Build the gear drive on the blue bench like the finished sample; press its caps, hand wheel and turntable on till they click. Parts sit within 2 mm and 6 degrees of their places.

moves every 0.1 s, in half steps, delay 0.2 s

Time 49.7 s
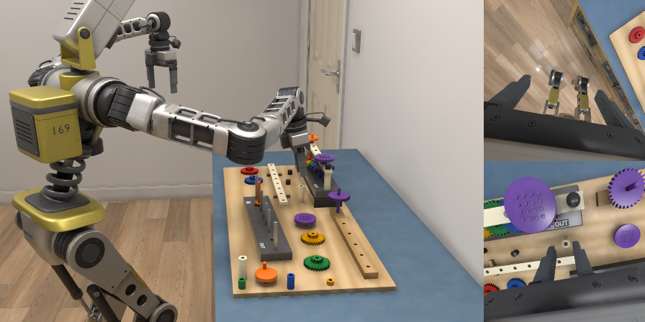C519 R544624591518598501512499401028e503579525 L436578671500600500570500429110e372539700

hold
hold
R498514499
R497532498
R498544496
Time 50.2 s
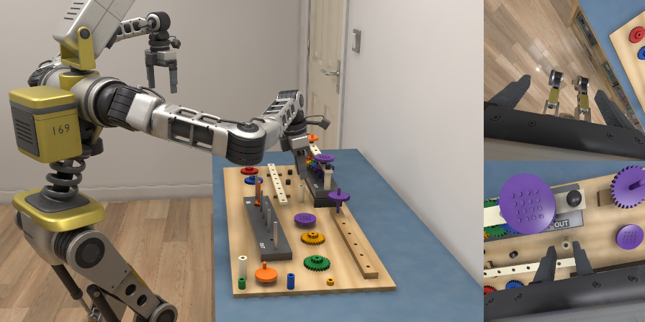C519 R544625591518598502512499401028e503580525 L436578671500600500570500429110e372539700

R500546497
R500536500
R500522503502500501500
R500510500
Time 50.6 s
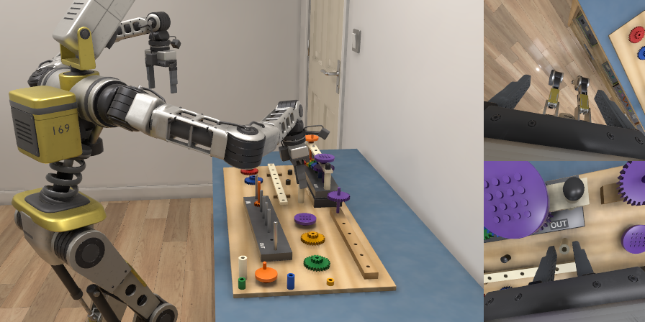C519 R543634590518598501512499401028e503582524 L436578671500600500570500429110e372539700

R500504500
hold
R500500500500500500472
hold
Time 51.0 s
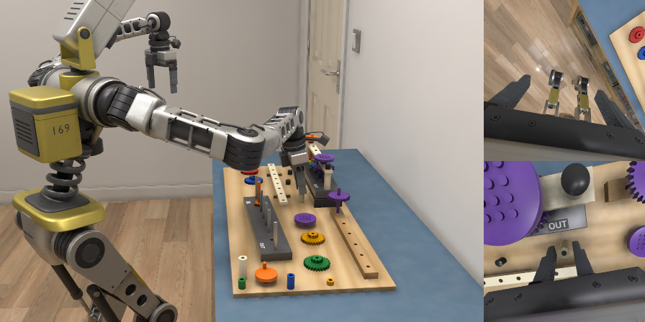C519 R543636590517598502512500401028e502582524 L436578671500600500570500429110e372539700

hold
hold
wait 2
R498484499
R493468499
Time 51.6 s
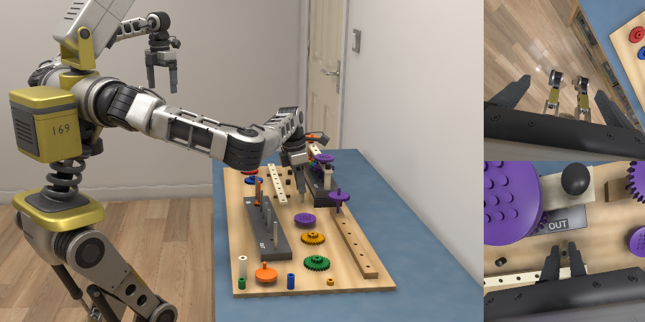C519 R543636590517598502512500401016e502582524 L436578671500600500570500429110e372539700

R480448497
R462438493
R445432490
R429434488
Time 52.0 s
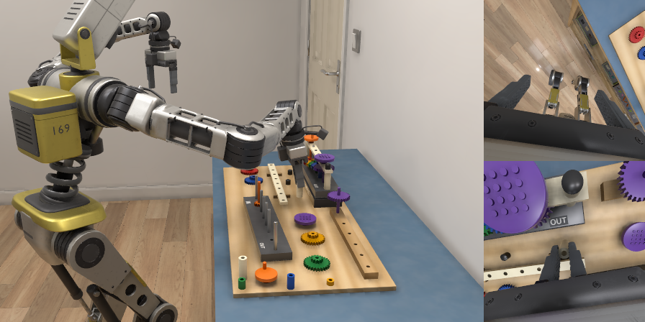C519 R541628590518598502512500401016e502579522 L436578671500600500570500429110e372539700

R419438488
R415444485
R420458486
R430472489
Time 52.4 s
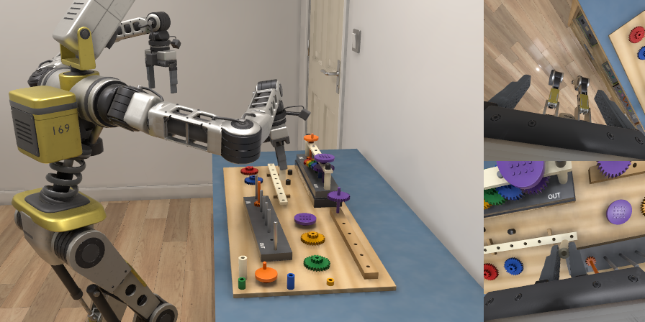C519 R527615588518598502512500401016e501575518 L436578671500600500570500429110e372539700

R451492492
R474506495
R488510499500500500500
hold
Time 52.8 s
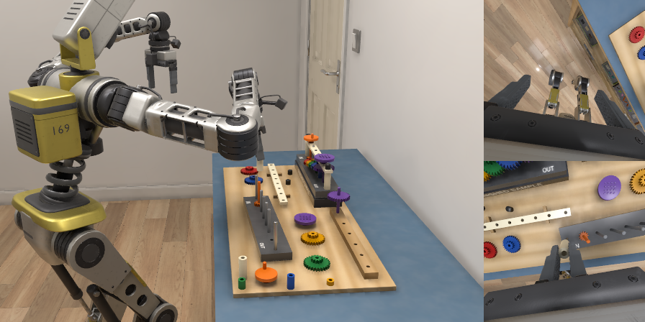C519 R513609585518598502512500401016e499572514 L436578671500600500570500429110e372539700

hold
hold
R500506500
R500510500
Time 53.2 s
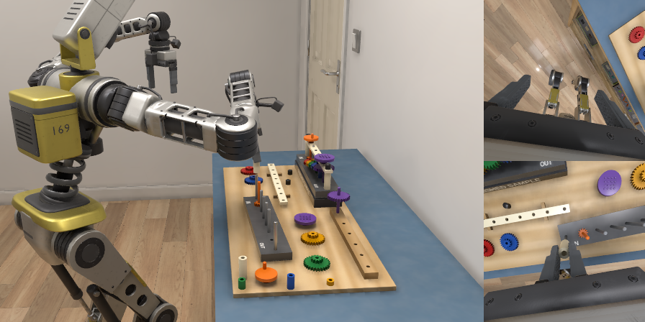C519 R511610585518598502512500401016e499572514 L436578671500600500570500429110e372539700

R500514500
R500514500
R500514500
R500512500
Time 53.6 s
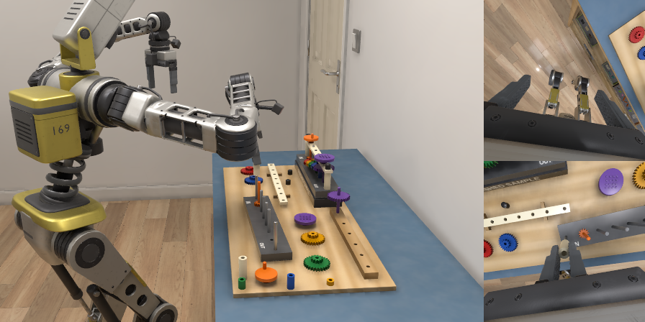C519 R511612585518598502512500401016e499572513 L436578671500600500570500429110e372539700

hold
R500502500
hold
hold
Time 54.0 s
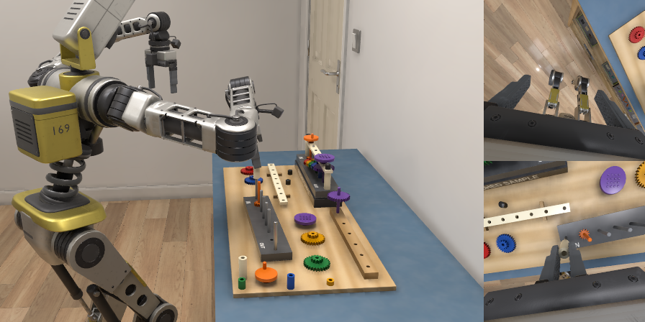C519 R511614585518598502512500401016e498573513 L436578671500600500570500429110e372539700

R500518500
R500538500
R500550500
R500552500
R500546500
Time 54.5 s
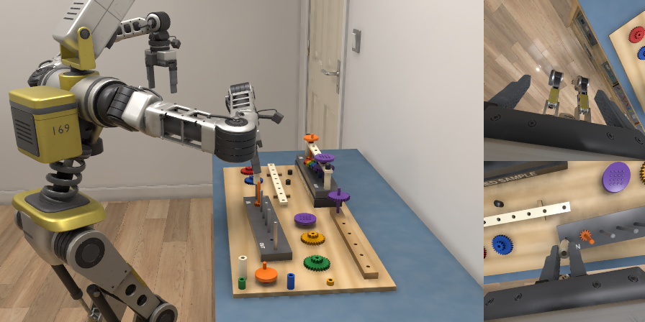C519 R511621585518598502512500401016e498574512 L436578671500600500570500429110e372539700

R500536500
R500524500
R500514500
R500508500
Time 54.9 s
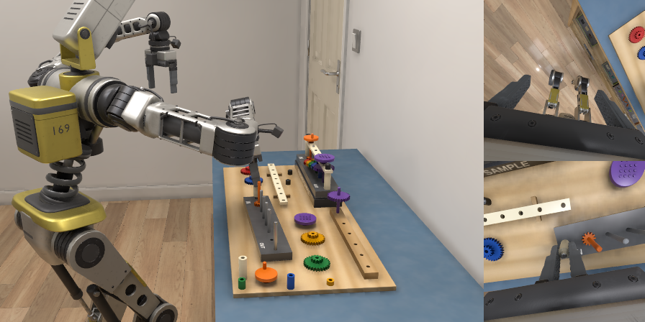C519 R511629585518598502512500401016e498575512 L436578671500600500570500429110e372539700

hold
hold
hold
R500498500498500499512
hold
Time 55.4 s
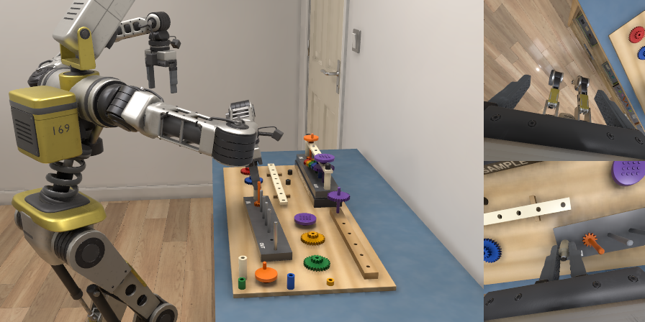C519 R511630585518598502512500401016e497575512 L436578671500600500570500429110e372539700

R500500500
hold
R500492500
R500476500
R500452500
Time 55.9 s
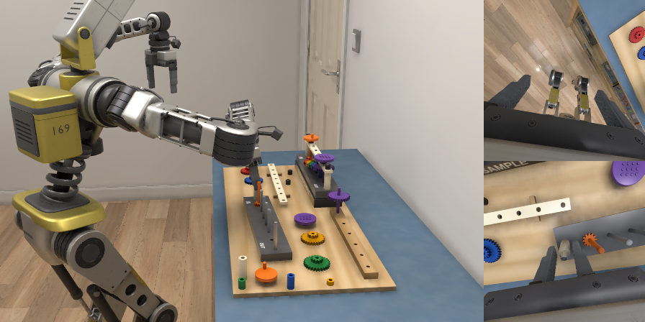C519 R511630585519598501512499401028e498576512 L436578671500600500570500429110e372539700

R500430497
R497414485
R495410464
R493428437500500503500
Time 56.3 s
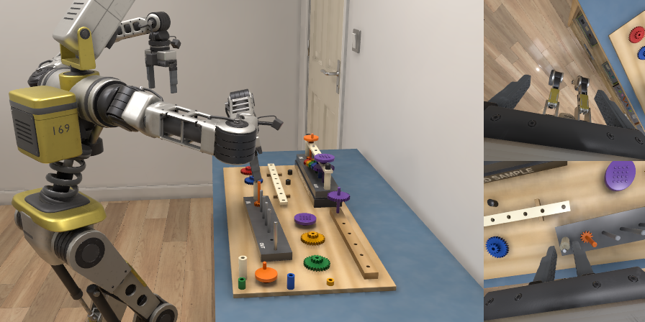C519 R511618585519598502512499401028e498572512 L436578671500600500570500429110e372539700

R492456413
R490484399500500503500e405422407
R489504393499500504500
R489514393
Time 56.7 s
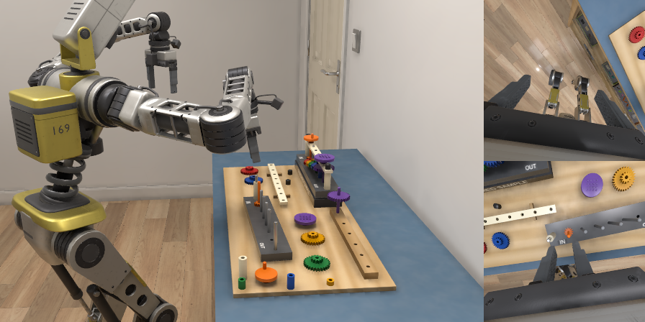C519 R510605570518598502512500401028e484558496 L436578671500600500570500429110e372539700

R489518393499500504500
R489518393
R490518391500500503500
R490516391500500503500
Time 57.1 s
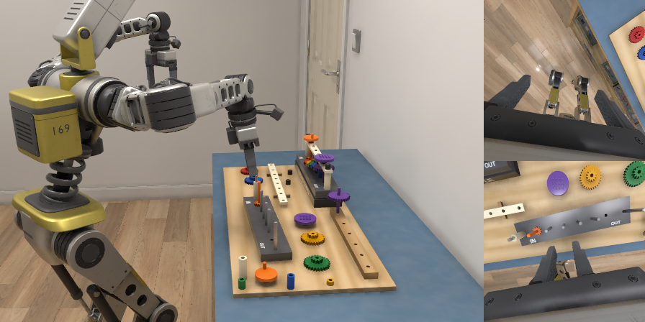C519 R507608547515599502512500401028e459546484 L436578671500600500570500429110e372539700

R489516393498500503500e414494487
R491518394498500503500e426502491
R491520394498500503500e435502495
R489520393499500504500e441502497
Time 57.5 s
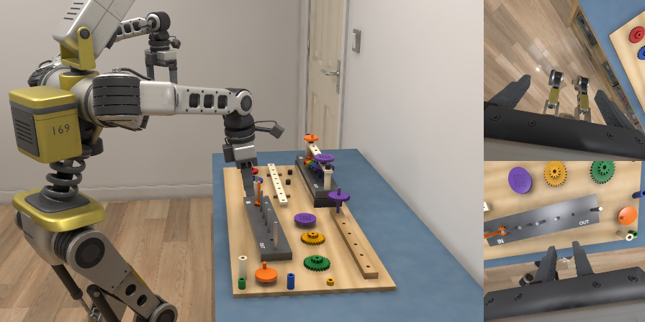C519 R505612524513599502512500401028e440544481 L436578671500600500570500429110e372539700

R489522393e453508499
R490528401498500503500e468512498
R492536418
R494538442499500502500
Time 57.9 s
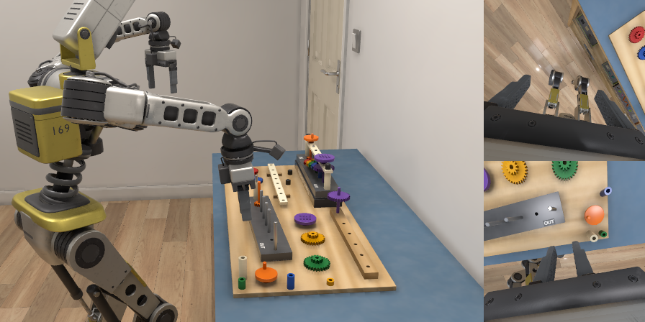C519 R503617501510599502512501401028e429545480 L436578671500600500570500429110e372539700

R497532468
R500522487
hold
hold
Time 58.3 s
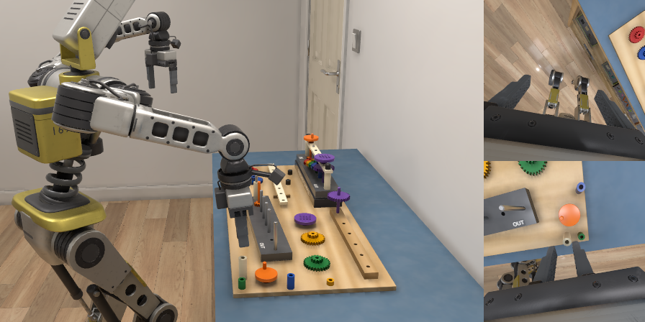C519 R501624491509600501512500401028e429547480 L436578671500600500570500429110e372539700

hold
R498516499
R498532499
R498544499
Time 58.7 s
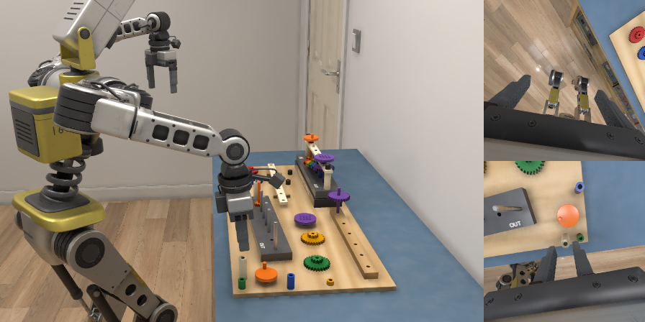C519 R502625491509600501512500401028e429548480 L436578671500600500570500429110e372539700

R500546500
R500536500
R500522500e507514498
hold
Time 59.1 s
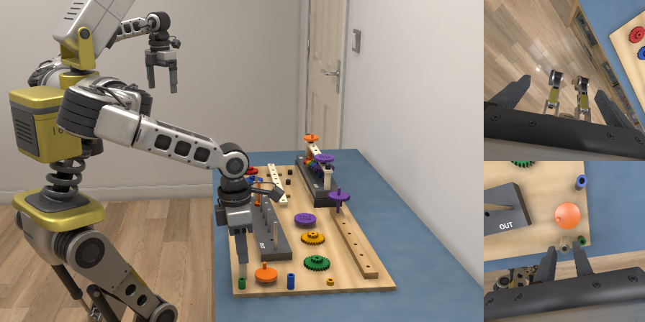C519 R501634491509600501512500401028e431550479 L436578671500600500570500429110e372539700

R500502500
hold
R500500500500500500472
hold
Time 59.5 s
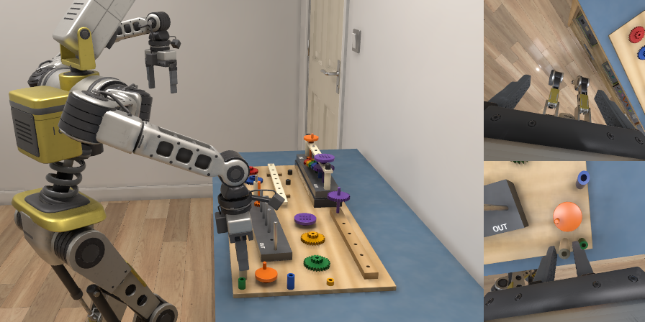C519 R501636491509600501512500401028e431551479 L436578671500600500570500429110e372539699

hold
hold
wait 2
R502486501
R502470504
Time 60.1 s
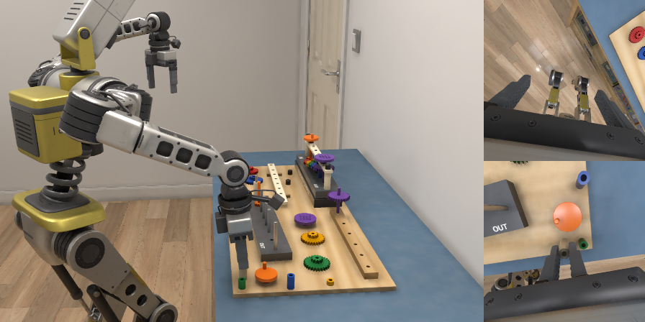C519 R501636490509600501512500401016e431551479 L436578671500600500570500429110e372539699

R509450512
R518438519
R530432533e520486503
R540432546e534492501
